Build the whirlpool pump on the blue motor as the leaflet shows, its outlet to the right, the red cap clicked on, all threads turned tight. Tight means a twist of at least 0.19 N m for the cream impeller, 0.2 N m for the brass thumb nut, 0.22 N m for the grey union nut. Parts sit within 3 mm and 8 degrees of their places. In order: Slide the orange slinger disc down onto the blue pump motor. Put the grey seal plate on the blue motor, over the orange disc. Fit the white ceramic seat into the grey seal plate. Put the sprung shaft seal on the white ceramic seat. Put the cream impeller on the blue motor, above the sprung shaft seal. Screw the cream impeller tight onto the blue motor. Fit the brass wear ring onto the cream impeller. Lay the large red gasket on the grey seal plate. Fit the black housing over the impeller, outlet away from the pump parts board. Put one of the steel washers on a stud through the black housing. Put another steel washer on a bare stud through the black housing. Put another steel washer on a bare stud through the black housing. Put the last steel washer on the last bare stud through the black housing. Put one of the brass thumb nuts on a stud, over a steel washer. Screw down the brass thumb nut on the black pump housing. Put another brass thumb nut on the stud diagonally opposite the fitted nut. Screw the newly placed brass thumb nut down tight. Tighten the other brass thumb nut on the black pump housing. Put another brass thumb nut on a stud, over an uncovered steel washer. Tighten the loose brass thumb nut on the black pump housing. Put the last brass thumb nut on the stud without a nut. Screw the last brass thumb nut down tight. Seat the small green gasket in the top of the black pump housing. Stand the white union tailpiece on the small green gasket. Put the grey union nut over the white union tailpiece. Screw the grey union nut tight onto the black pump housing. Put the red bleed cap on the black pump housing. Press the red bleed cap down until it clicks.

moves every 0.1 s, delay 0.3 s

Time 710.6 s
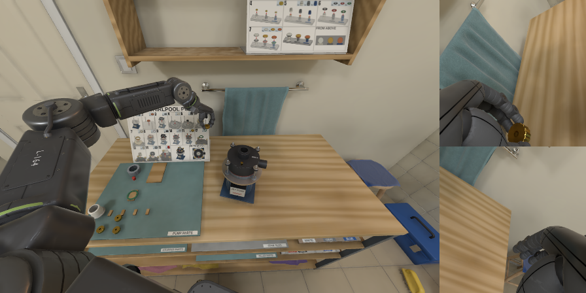C542 R619557290500600500531500595081t513490603i518589604m503590605r489590602l476588586e620531194 L489589387499600500425499434018t513475605i520445605m505445605r491464547l482465543e417543321 E518542

L569490463500478499500
L566492461501477499500e559481506
L561494461501477499500e559481502
L554497463501479499500e557484499
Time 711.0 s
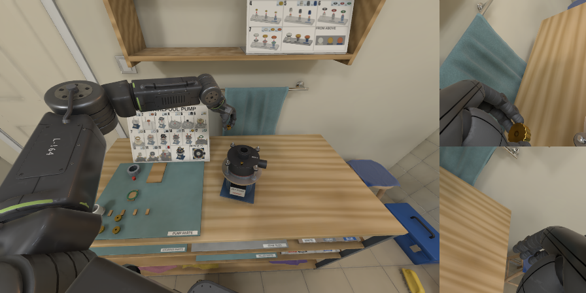C542 R619557290500600500531500595081t513490603i518589604m503590605r489590602l476588586e620531194 L511585379499600500438499422018t514475605i520445605m506446605r491464547l482465543e430536325 E518542

L541504470501483499500
L528511478500488499500
L515511487
L506508493
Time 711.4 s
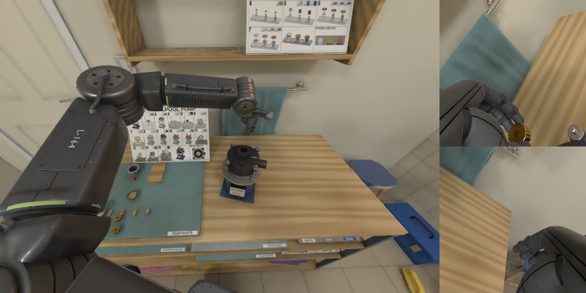C542 R619557290500600500531500595081t513490603i518589604m503590605r489590602l476588586e619531194 L531583367499600500458500409018t514475605i520445605m506446605r491464547l482465543e447530326 E518542

L501503497500499500500
hold
hold
hold
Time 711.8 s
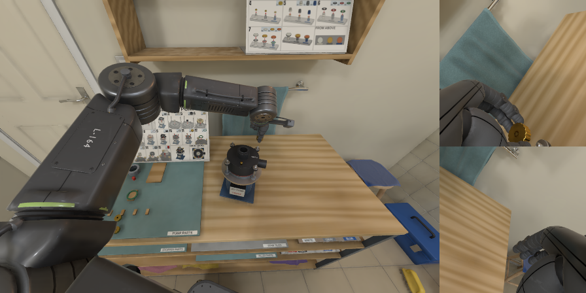C542 R619557290500600500531500595081t513490603i518589604m503590605r489590602l476588586e619530195 L538586362500600500468500405018t514475605i520445605m506446605r491464547l482465543e456530326 E518542

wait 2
L497499499
hold
L497499499
hold
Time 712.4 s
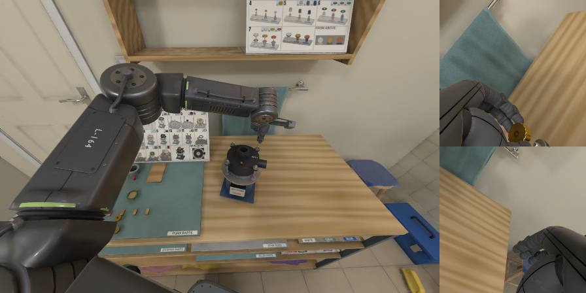C542 R619557290500600500531500595081t513490603i518589604m503590605r489590602l476588586e619531194 L538586362500600500468500405018t514475605i520445605m506446605r491464547l482465543e456530326 E518542

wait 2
L498501499
L498503499500499500500
L498505499
L498506499
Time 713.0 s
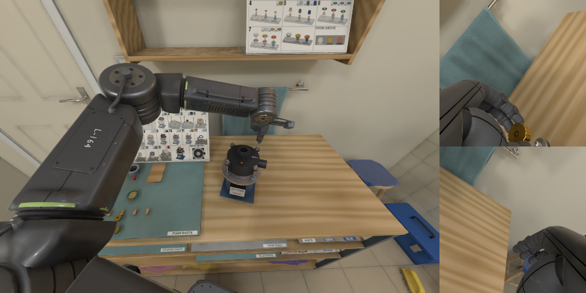C542 R619557290500600500531500595081t513490603i518589604m503590605r489590602l476588586e619531194 L538586362500600500468500405018t514475605i520445605m506446605r491464547l482465543e456530326 E518542

L499507499
L499507499
L499507499
L498506499
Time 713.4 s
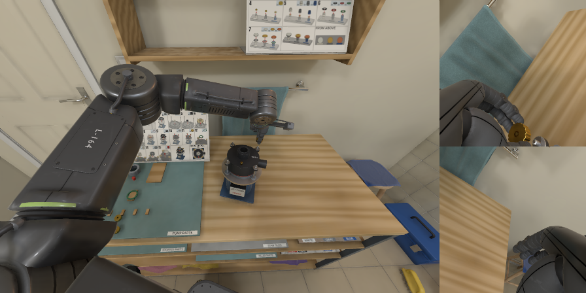C542 R619557290500600500531500595081t513490603i518589604m503590605r489590602l476588586e619531194 L538588362500600500469500405018t514475605i520445605m506446605r491464547l482465543e456531326 E518542

L498506499
L498507499
L498506499
L499505499
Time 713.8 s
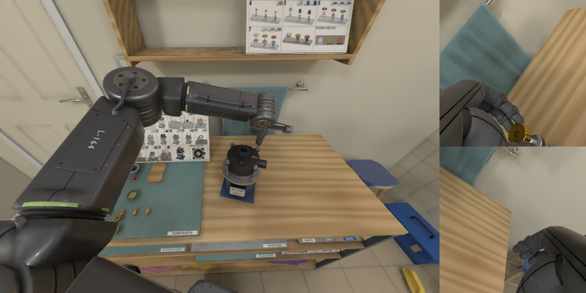C542 R619557290500600500531500595081t513490603i518589604m503590605r489590602l476588586e619531194 L538590361500600500469500405018t514475605i520445605m506446605r491464547l482465543e456532327 E518542

L499503499
L499502499
L498502499t500486496m499507497
L498502499
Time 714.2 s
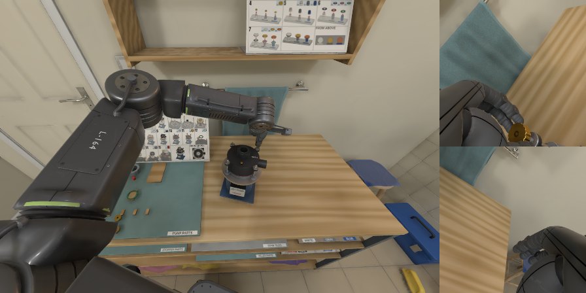C542 R619557290500600500531500595081t513490603i518589604m503590605r489590602l476588586e619531194 L538592361500600500469500405018t514475605i520445605m506446605r491464547l482465543e456533327 E518542

L498502499
L499502500
L499502499t500489497i499506499m500506498
L499502499t500491497i499505499m500505498
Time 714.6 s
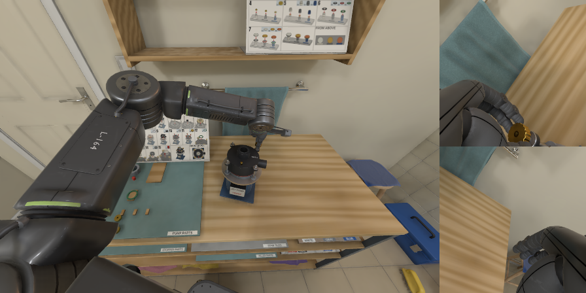C542 R619557290500600500531500595081t513490603i518589604m503590605r489590602l476588586e619531194 L538593361500600500469500405017t513475605i520445605m505446605r491464547l482465543e456533327 E518542

L498503499
hold
L498502499
hold
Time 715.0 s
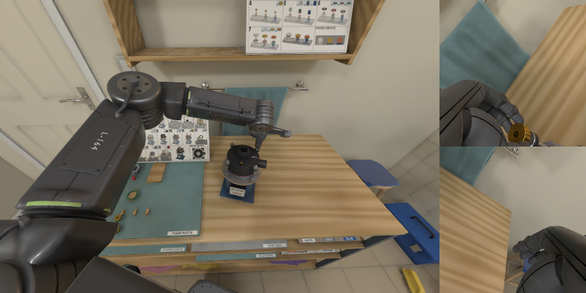C542 R619557290500600500531500595081t513490603i518589604m503590605r489590602l476588586e619531195 L538594361500600500469500405018t513475605i520445605m505446605r491464547l482465543e456534327 E518542

L498502499
Lt500489498
L498500499t500488497i499507498m500506497
Lt500487496m500507497
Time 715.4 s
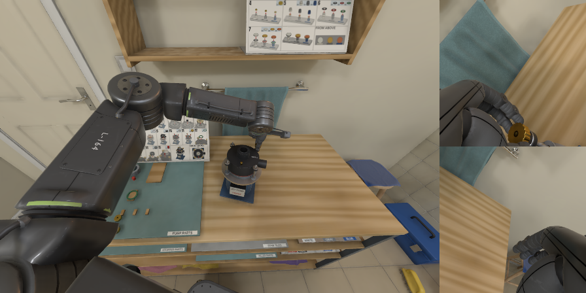C542 R619557290500600500531500595081t513490603i518589604m503590605r489590602l476588586e619531194 L538594361500600500469500405018t513476604i520445605m505446605r491464547l482465543e456534327 E518542

Lt500487496
Li499508497
Li499508498
L498499499500506499500
L498499499500517499500e489501501
L498499499500533500500
L498500499499550500500
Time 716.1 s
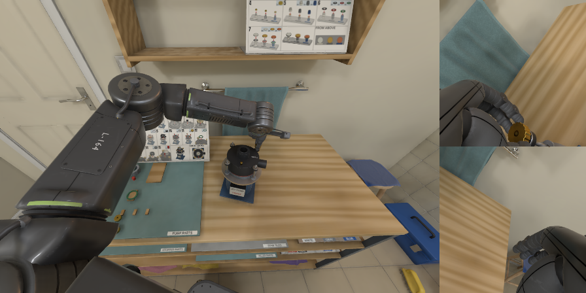C542 R619557290500600500531500595081t513490603i518589604m503590605r489590602l476588586e619531194 L538595361500600500469500405017t513475604i520445605m505446605r491464547l482465543e456534327 E518542

L498500499499562500500
L498499500500569499500
L498499500500571498500
L498499501500572498500
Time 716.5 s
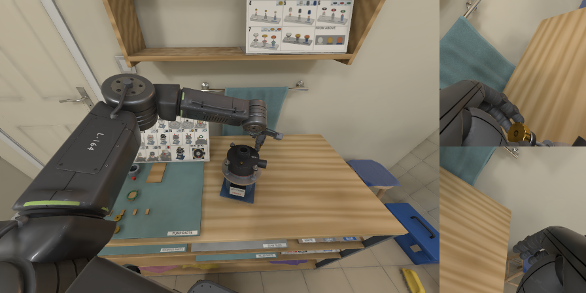C542 R619557290500600500531500595081t513490603i518589604m503590605r489590602l476588586e619531194 L538595361499600500445499416017t513475604i521445605m505446605r491464547l482465543e451535328 E518542

L498499501500573498500
L499499500499574497500e543532502
L499499499499563496500
L499499498499542496500
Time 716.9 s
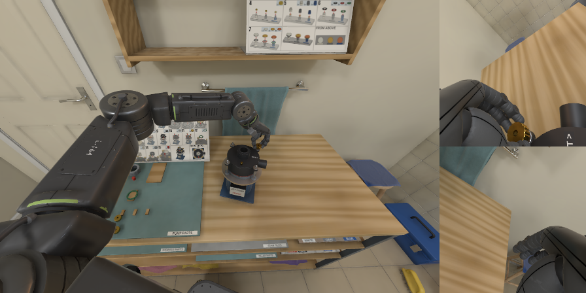C542 R619557290500600500531500595081t513490603i518589604m503590605r489590602l476588586e619531194 L538595361497600499403497474017t513474604i521445606m504445605r491464547l482465543e447545329 E518542

Lt498489497i498509497
hold
L499499498500503500500t498492498i498506498m501505499
hold
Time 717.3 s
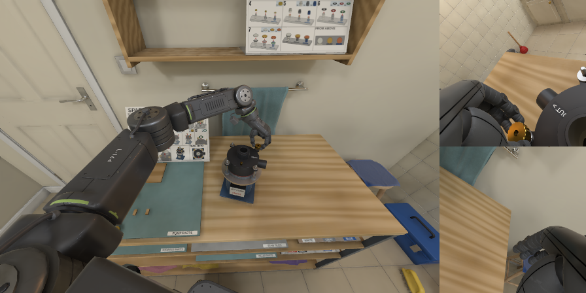C542 R619557290500600500531500595081t513490603i518589604m503590605r489590602l476588586e619531194 L537595362499600500409499540017t514474604i521445606m504446605r491464547l482465543e458554330 E518542

hold
L498499499
Lt500495499i500503499m500502499
Lt500499500i501500500m499500500
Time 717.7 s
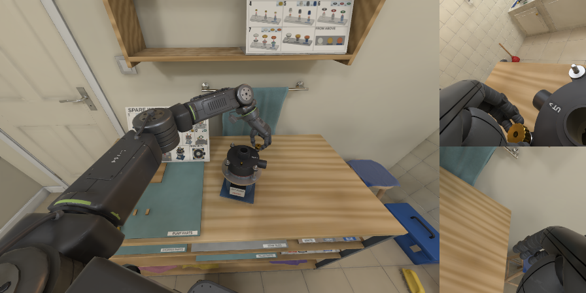C542 R619557290500600500531500595081t513490603i518589604m503590605r489590602l476588586e619531194 L538595361500600500412500547018t512476605i520446605m505445605r491464547l482465543e460554329 E518542

Lt500501500i500499500m500499500
Lt500502500i499498500m500498500
Lt500502500i499498500m501498500
Lt500502500i500498500m500498500
Lt500502500m500498500
hold
